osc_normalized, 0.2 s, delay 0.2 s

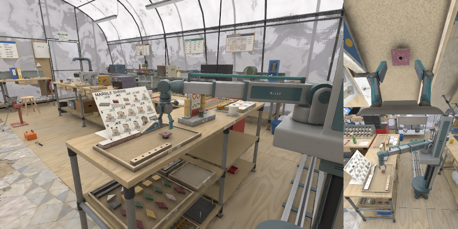R 674 357 945, 0 -1 -100, -100 -1 0, 68. Base. Camera -16 1086 1294, 64 -72 -27, -75 -66 0

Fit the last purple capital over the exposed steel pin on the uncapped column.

[-0.003, 0.000, 0.000, 0.000, 0.000, 0.000, -0.42, 0.000, 0.000, 0.000]
